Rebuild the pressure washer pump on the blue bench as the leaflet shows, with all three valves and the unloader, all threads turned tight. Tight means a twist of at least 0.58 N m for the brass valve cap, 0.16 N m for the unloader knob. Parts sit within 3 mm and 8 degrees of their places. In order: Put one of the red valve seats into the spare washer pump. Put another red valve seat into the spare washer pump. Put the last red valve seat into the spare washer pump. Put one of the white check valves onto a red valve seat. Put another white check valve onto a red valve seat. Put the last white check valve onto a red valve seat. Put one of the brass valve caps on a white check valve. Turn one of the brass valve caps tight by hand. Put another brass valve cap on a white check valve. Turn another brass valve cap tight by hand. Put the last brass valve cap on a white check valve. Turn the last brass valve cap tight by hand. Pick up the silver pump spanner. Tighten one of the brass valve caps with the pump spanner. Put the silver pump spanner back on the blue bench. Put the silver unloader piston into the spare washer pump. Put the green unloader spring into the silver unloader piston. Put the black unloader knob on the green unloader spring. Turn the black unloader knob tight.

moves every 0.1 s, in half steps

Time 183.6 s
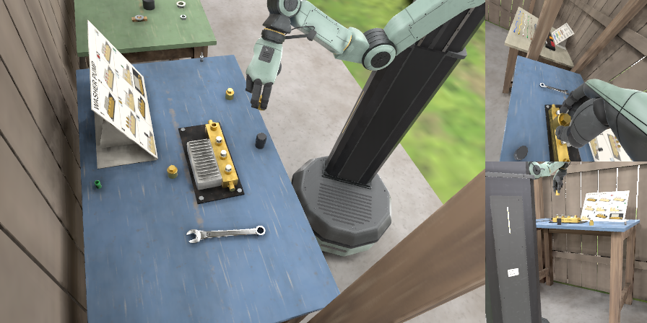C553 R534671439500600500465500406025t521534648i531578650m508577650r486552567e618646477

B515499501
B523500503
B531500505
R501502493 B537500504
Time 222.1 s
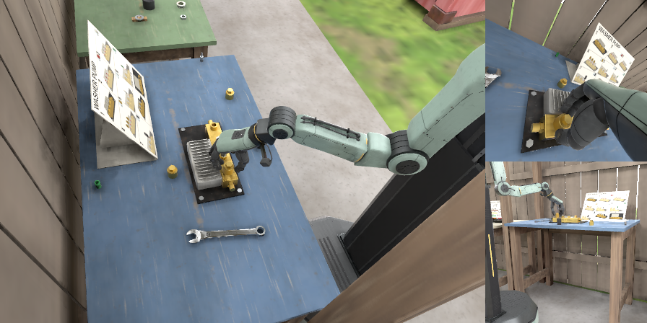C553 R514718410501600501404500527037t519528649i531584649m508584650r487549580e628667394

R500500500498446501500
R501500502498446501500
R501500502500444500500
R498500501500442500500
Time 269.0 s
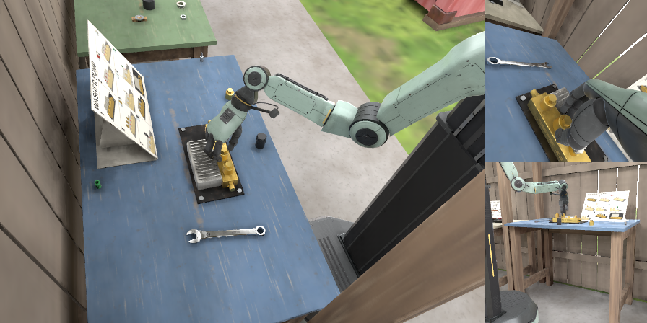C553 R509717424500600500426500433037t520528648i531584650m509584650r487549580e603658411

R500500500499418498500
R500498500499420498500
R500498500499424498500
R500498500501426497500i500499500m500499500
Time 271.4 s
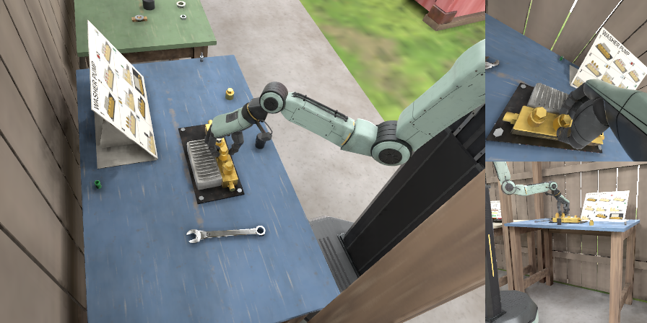C553 R509717425500600499400500509025t518533648i531577650m508577649r487551567e621665399

R498500496501554502500
R498500496500556500500
R498500496502556499500
R498500496502556499500
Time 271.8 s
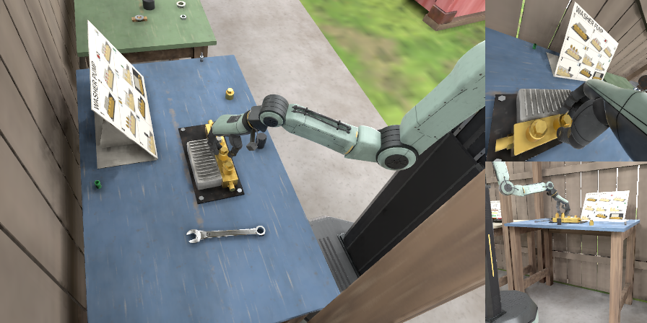C553 R509717425500600499413500549025t518533648i531577650m508577649r487552567e622666396

R498500496502556499500t505511498i499494498
R498500496502558499500
R499500498502562499500
R499500498502566499500
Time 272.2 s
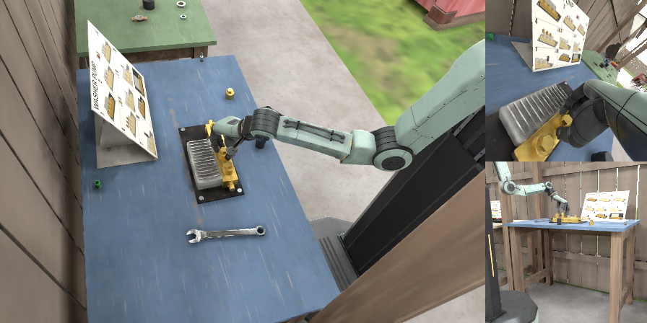C553 R509717425499600499443500582025t520533648i531577650m508578649r487552567e616664394

R499500498501570497500
R499500498499574498500
R499500498501578497500
R500500500501582497500
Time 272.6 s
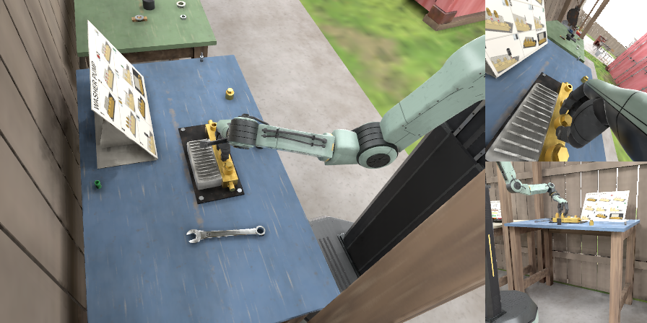C553 R509717424498600499487500599025t520533648i531576650m508579649r487552567e602660393

R502500499501584497500
R502498499501570497500
R504498498499538498500t501508498m500494498
R504498498t501509498m500492498
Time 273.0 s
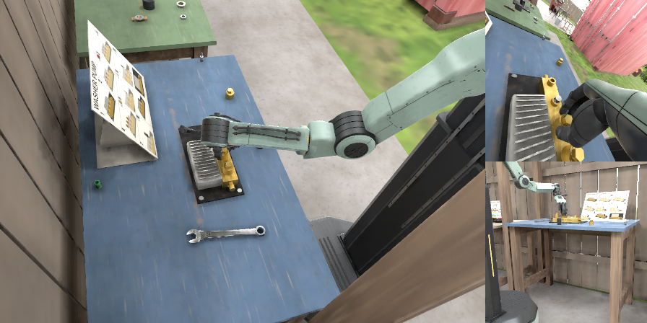C553 R509718425499600501542500591025t521534648i531576649m508579650r487552567e587652393

hold
hold
R502498499500500500500
hold
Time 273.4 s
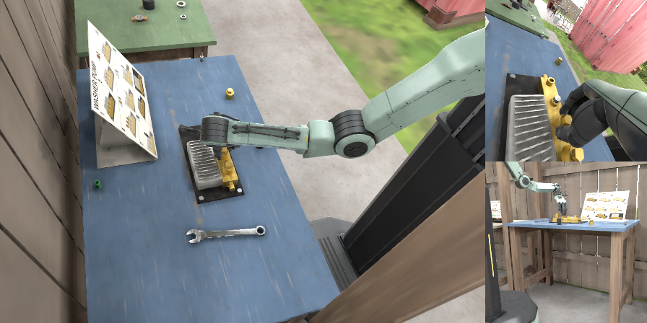C553 R509717425499600500542500591025t521534648i531576649m509579650r487552567e586652393

hold
hold
R501500497t500507498i499497499m500495498
R503500496499498498500t500502500i500499500m500499500
Rt500499500i500501500m500501500
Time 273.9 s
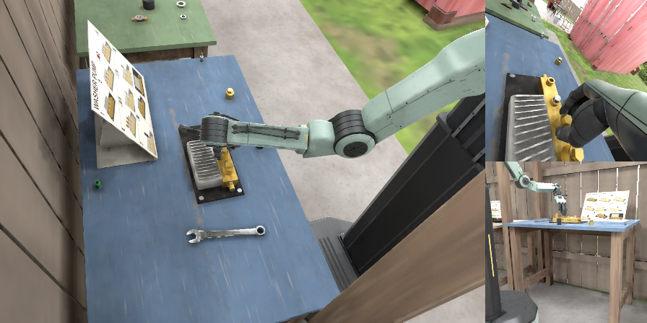C553 R509717425499600500542500591026t521533649i531577650m509579650r487552567e586652393

R503498496
R501490497500498500500t500499500m500501500
R500478500t500501500m500499500
R500460504503496501500t500498500i500500499m500502500
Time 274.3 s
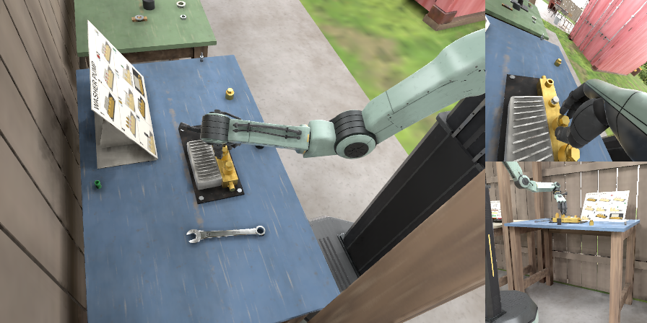C553 R509714425499600500541500591028t521532649i531578649m509580651r487552567e587652393

R502450512505494504500t500495500i500506500m500506500r500499502
R506458527509488509500t499492500i500510500m500508499r500498506
R508470544515480515500r500497508
R510482552518476520500t499497500r500498508
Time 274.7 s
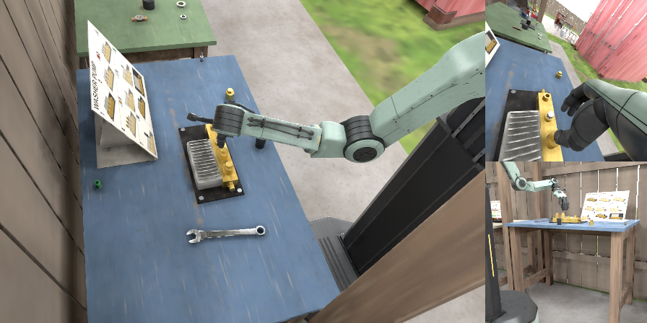C553 R510705432490599508531496595044t520525649i531587649m509588650r487549574e594656394

R510490556519474522500r500499506
R510496560518472520500r500500504
R511496565519472517500i500501501
R510498572518470515500
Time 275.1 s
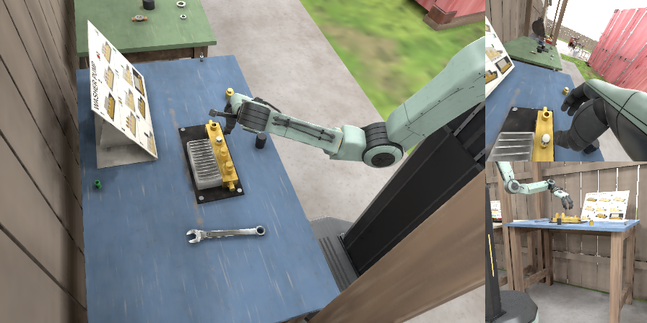C553 R511704446475595516511486598045t520524649i531588650m509588650r487548579e610663395

R511500578517466511500r500500501
R512500580517466506500
R510500581519466501500
R508502580519466497500
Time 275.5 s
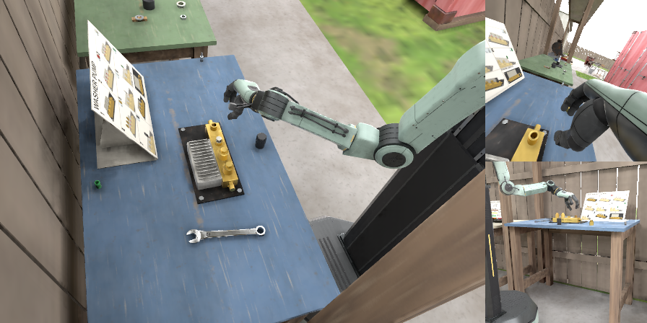C553 R513704464468593520486475596045t520524649i531588650m509588650r487548580e621665398

R506502577518468495500
R506504574516466491500
R508506573513466491500
R507504571509468491500
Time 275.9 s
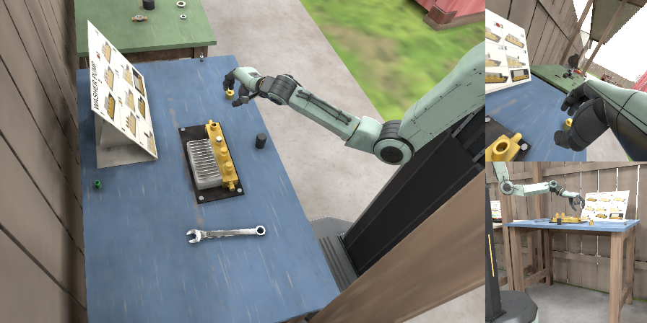C553 R514705480469593521461468586045t520524649i531588650m509588650r487548580e623665401

R507504567505468488500
R503504564500470488500
R504506562497472486500
R504506562495472482500
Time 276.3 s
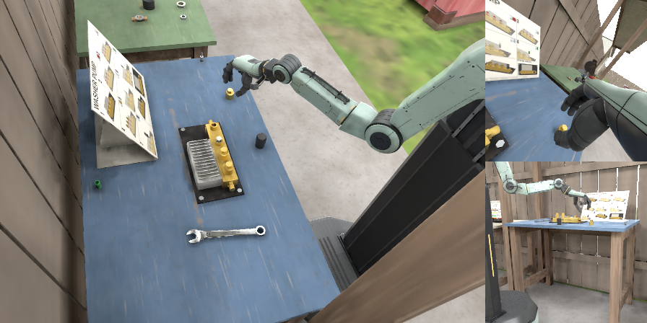C553 R516706493476596514439474575045t520524649i531588650m509588650r487548580e619664409

R503506560493472479500
R501506556492472477500
R500508555492474477500
R500512550492476477500
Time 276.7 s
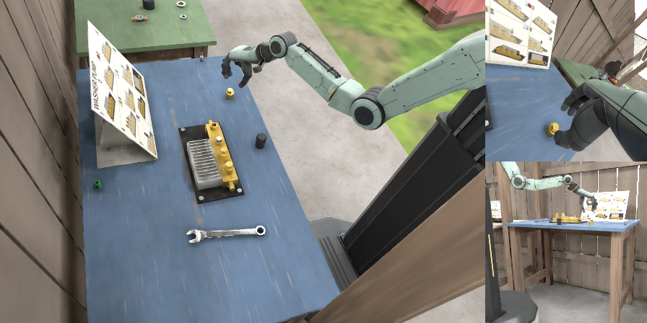C553 R517709505491600504421490561045t520524649i531588650m509588650r487548580e609657424

R501514543494480481500
R501518531497486486500
R501526515498492492500
R500524504
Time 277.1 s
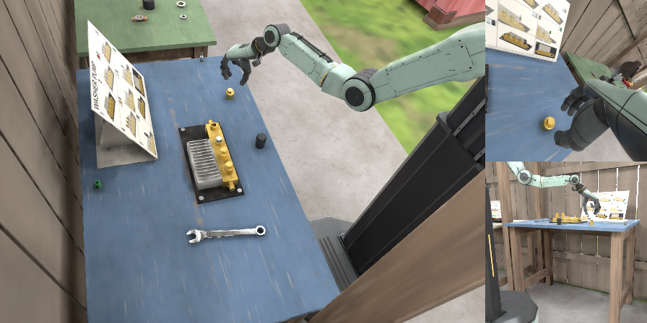C553 R517714511500600500415500553045t520524649i531588650m509588650r487548580e603650434

hold
hold
hold
hold
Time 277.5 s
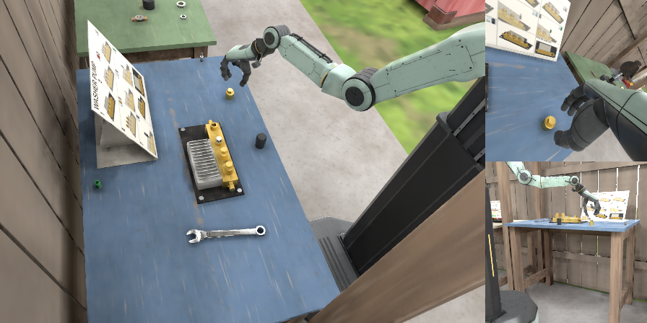C553 R517715511500600501416500554045t520524649i531588650m509588650r487548580e603650435

R496506497
R493512495
R488520495
R484526493500502500500
